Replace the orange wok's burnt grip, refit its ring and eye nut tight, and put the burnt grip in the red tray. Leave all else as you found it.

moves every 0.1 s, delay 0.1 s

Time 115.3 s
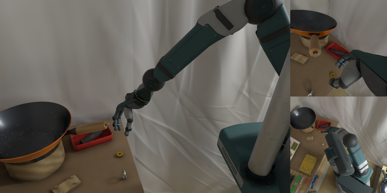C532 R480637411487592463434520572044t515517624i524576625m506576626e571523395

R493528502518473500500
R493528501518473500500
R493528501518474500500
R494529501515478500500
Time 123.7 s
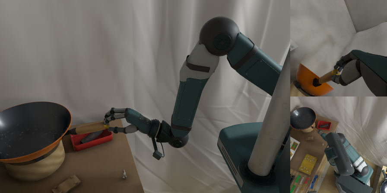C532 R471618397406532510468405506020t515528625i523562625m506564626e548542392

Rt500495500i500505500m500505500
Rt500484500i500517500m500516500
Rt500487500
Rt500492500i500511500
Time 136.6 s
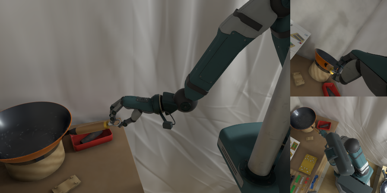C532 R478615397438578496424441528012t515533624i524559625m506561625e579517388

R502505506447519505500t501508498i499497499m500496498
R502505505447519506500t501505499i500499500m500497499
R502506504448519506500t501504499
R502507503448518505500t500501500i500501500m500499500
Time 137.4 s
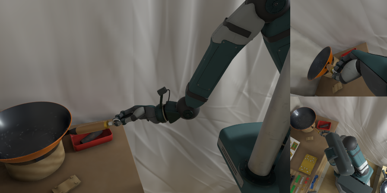C532 R479616398411513456465543583008t515535624i523557624m507559625e573521390

R501506496449518505500i501501501
R500504495449518506500t500501500
R500502494452516505500
R500501496470510503500
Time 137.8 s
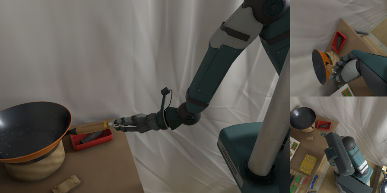C532 R479617398403481483476589538010t515534624i524558625m507559625e571522388

R500501498489504501500t501501500
hold
Rm499500500
hold
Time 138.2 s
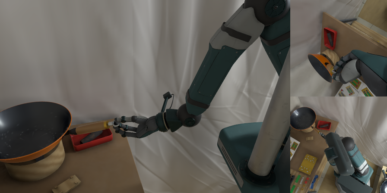C532 R479617397403476498476596515011t515533625i524559625m506559625e571522387

Rt500501500m501500500
Rt500499500i500501500m501501500
Rt500496500i500504500m501503500
Rt500494500i500506500m500505500
Rt500489500i500512500m500511500
Ri500510500
hold
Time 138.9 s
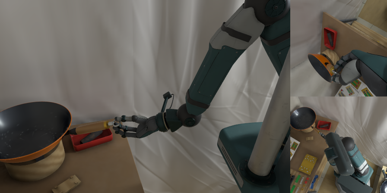C532 R479617397403476498476596515024t515527625i524565625m507566625e571522387

Rt500498499m499502500
hold
R500501501503499500500
R500500503521493498500
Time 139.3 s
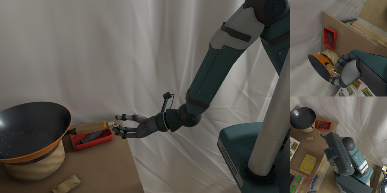C532 R479617397403476498476596515035t515521624i524572625m506572625e571522387

R501499505541486495500
R501498505551482494500
R500497505553482494500
R499496504553481495500
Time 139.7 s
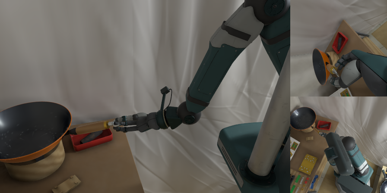C532 R479617398405489472475579556036t515521624i524572625m506572625e572521389

R499495502553481495500
R498495501554481494500
R498495500554481494500
R498496499554481495500
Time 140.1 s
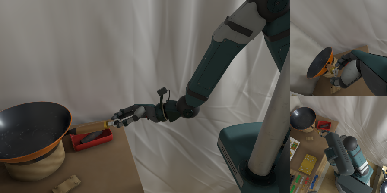C532 R479616398416528453458522588036t515521624i524572625m506572625e575520390

R498496498554481495500
R498496496554481494500
R498497494555481494500
R498499494555480494500
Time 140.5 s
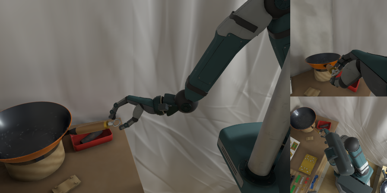C532 R478615398432567471434461565036t515521624i524572625m506572625e578518390

R498499493555480494500
R499501492555480494500
R500503493551482495500
R500502495532488497500
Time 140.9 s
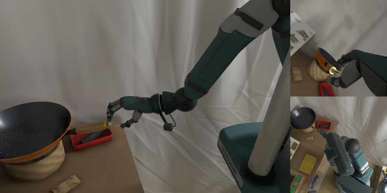C532 R478615397441579515420440499036t515521624i524572625m506572625e580517388

R500501498512495499500
R500501499502499500500
hold
hold
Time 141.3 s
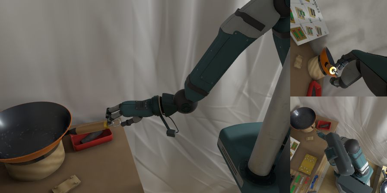C532 R478615397440574531420446474036t515521624i524572625m506572625e580517387

hold
R500502499505498499500t500512500i500488500m500488500
R500503499508497499500
R500502499506498500500t500510500i500494500m500495500
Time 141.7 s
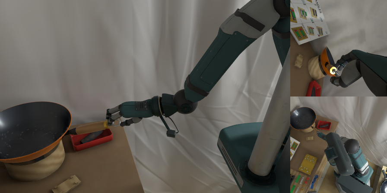C532 R478615397440573533420448470024t515527624i524566626m506566626e580517387

Rt500503500i500496500m500497500
Rt500502500
R500501501497501500500t500501499i499496499m500497499
R500500503480507502500t500501501i500499500m500499500
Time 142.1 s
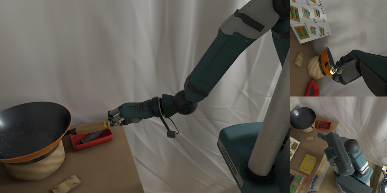C532 R478615397439571535421448468012t515533624i524560626m506560625e579517387

R500499505461514504500t500502499i499497499m500498499
R501499506451517505500t500506498i499497499m500497499
R501501506450518505500t500501500i500501500m501500500
R501502506450518506500m500500501
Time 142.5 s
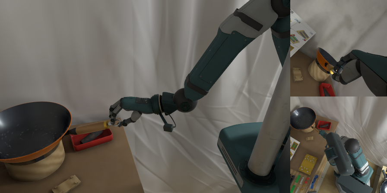C532 R478615397439579503422440517009t515534624i523557625m506559625e580517388

R502503506450518506500
R502504506450518505500
R502506505450518505500m500499499
R502507504451517505500
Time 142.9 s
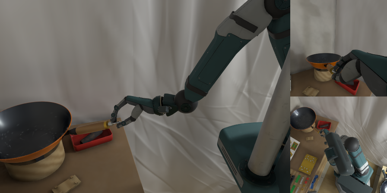C532 R478615398429562466438469572012t515533625i524559625m506560626e577518390

R502507503451517505500
R502506502450517505500
R502506501451517505500
R502506500451517505500
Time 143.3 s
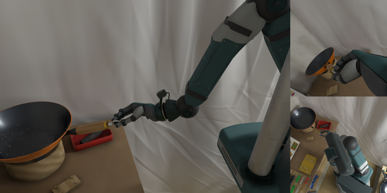C532 R478616398415525453459526588012t515533625i524560625m507560625e574520390

R502507498451517505500t501502500
R501506497452517505500
R501505497452517505500
R500503495452517505500t500503499
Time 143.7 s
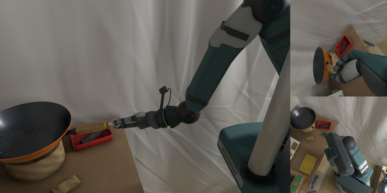C532 R479617398405490471474578557012t515533625i524560625m507560625e571522389

R500502495455515505500
R500501496471510503500t500503499m499498500
hold
R500501500t501503499
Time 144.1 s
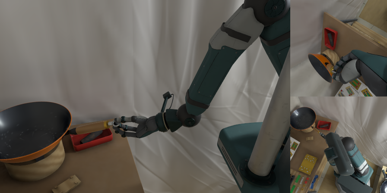C532 R479617397403476498476596515011t515534625i524560625m506560626e571522387

R500501500500500500500m500498499
hold
hold
Rt500497500i500505500m501504500
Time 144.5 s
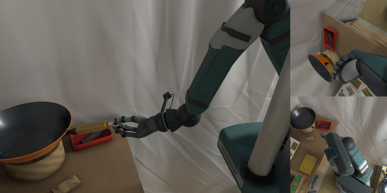C532 R479617397403476498477596515010t516535624i524560625m506560625e571522387

Rt500487499i500512500m501512499
Rt500485499m501515499
Rt500490500m500509500
Ri500503500m500502501
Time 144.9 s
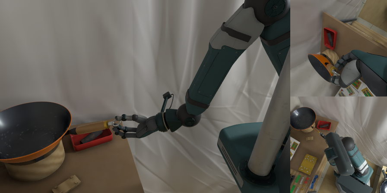C532 R479617397403476498476596515034t516523623i524570625m507572624e571522387

Rt500500501
R500501500502499500500
R500500502519493498500
R501499504540486495500
R501497505550482494500
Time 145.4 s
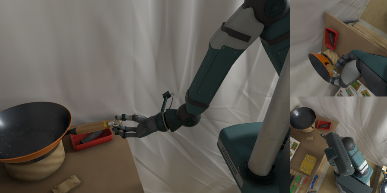C532 R478617397403478492477594525036t516521624i524572625m507572625e571522387

R500496504552482494500
R499496504553481495500
R499496503553481495500
R499496502553481495500
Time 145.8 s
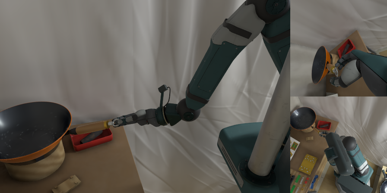C532 R479616398409506459469555577036t516521624i524572625m507572625e573521390

R498495500554481495500
R498495498554481495500
R498496497554481494500
R498497496554481494500
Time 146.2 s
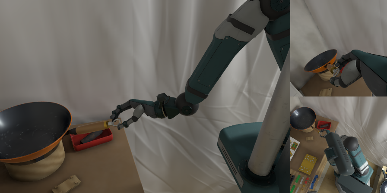C532 R479615398424548457447491584036t516521624i524572625m507572625e576519390

R498497495554481494500
R498498494555480494500
R499499493555480495500
R499501492555480495500
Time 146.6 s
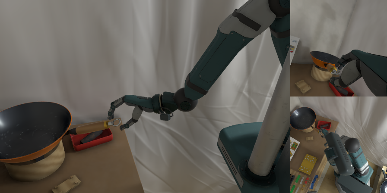C532 R478615397438577490425445537036t516521624i524572625m507572625e579517389

R499503493552481494500
R499502495534488496500
R500501498514495499500
hold
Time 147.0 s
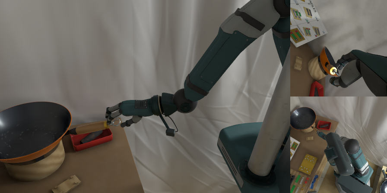C532 R478615397441575529420445477036t516521624i524572625m507572625e580517387

hold
hold
hold
R501502500501500500500t500511500i500489500m500489500
R501502501502499500500t500512500i500488500m500488500
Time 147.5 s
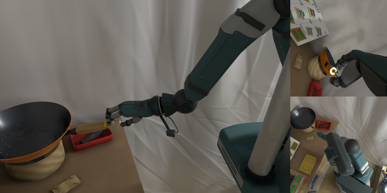C532 R478615397440574531420446475035t516522624i524572625m507571625e580517387

Rt500503499i500499499m499498499
R500501500501500500500t500506499i499497499m499497499
R500501500t499500500i500499500m500499500
R500501500496501500500t500504500i500495500m500495500
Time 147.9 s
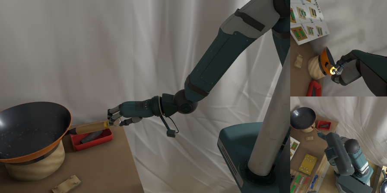C532 R478615397440573532420446473017t516531624i523564625m506563625e580517387

R500500503477508502500t500506498i500495499m500495499
R500499506457515505500t500502500i500498500m500498500
R500500507447519506500t500502500
R501501507445520506500t501505499i500499500m500498499
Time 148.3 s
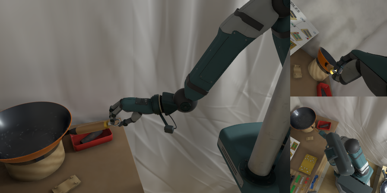C532 R478615397440579508421439510011t515533624i524559625m506559625e580517388

R502503507444520506500t501509497i499497499m500497498
R502505507445520506500t501507498
R502506506445520506500m500497499
R502506505445519506500i500499500
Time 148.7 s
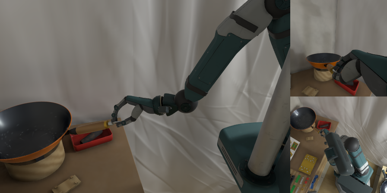C532 R478615398430562466438469572007t516536623i523557624m507559624e578518390

R502507503446519506500t500505499
R502508502446519506500
R502508500446519505500
R502507498446519505500t500504499
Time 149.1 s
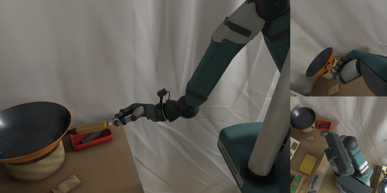C532 R479616398414521454462532587007t516536624i523557624m507558624e574520390

R501507497447518505500t500503499i501500500m500498500
R501506495447518506500t500502500i500501500
R500504494447519506500i500501500m500499500
R499502494451517505500t500501500
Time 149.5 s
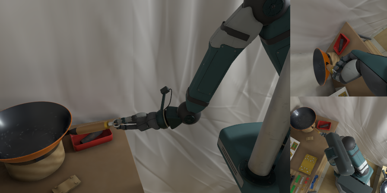C532 R479617398404485478476585547008t516535624i523558625m507558625e571522389

R499501496468511503500
Rt500501499i500501500m499500500
hold
Rt500501500i500501501
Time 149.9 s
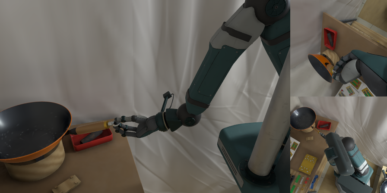C532 R479617398403477498477596515009t515534624i523559625m506558625e571522387

Rt500501500
Ri500499500
Rt500499500i500500499m500501500
Rt500497500i500503499m500503500
Rt500494500i500506500m500506500
Rt500489500i500511501m500512500
Ri500509501
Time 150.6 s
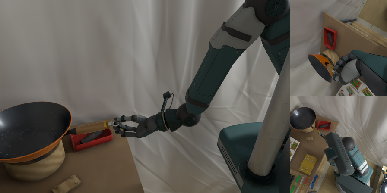C532 R479617397403477498477596515015t515531624i523562624m506562625e571522387

Ri500506500
Ri500503500
hold
R501501500503499500500
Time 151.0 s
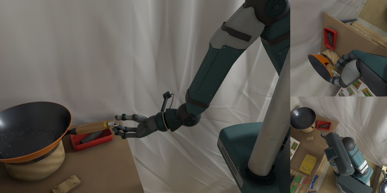C532 R478617397403477498477596515034t515522624i523571625m506571625e571522387

R501501502520493498500
R501500503540486496500
R500498504549482495500
R500496504551482494500
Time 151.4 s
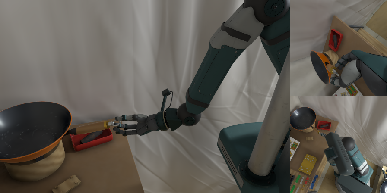C532 R479617397403482482476588540034t515522624i523572625m506572625e571522388

R499496504551482495500
R499496503551482495500
R498496502552482495500
R499495500552482495500
